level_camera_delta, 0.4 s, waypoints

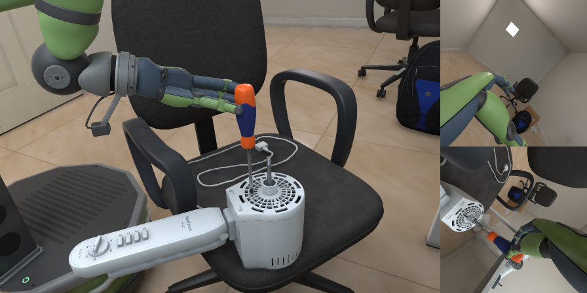R -2 219 484, 89 17 -42, 38 25 89, 21, tips 24 49 144, 22 87 145, 5 83 147. L -295 -27 1282, 96 27 -11, -15 12 -98, 118, tips 15 27 141, 23 -110 144, 6 -110 144. Camera 987, -5 52 86, 100 10 0

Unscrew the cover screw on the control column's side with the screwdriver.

R511507490498433503485t503535487i501478497m501485496 L500500500500500500500
